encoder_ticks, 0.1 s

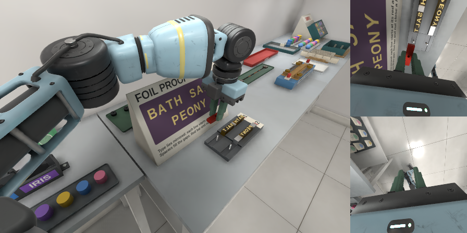R joints 117 82 -59 127 106 -110 78, 361 -383 984, 0 2 -100, -49 -87 -1, 26. L joints 132 8 -95 60 100 -93 21, 618 49 928, -1 1 -100, -51 -86 -1, 16. Torso joints 334. Base. Head 21 40. Camera 217 30 1244, 71 27 -65, 36 -93 0
3378,2980,1378,3495,3260,793,2934,26,3548,2139,969,2728,3187,992,2288,16,334,0,0,2048,2287,2507

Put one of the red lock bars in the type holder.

3377,2980,1378,3496,3260,794,2934,26,3498,2116,965,2717,3152,1030,2330,0,335,0,0,2048,2287,2507
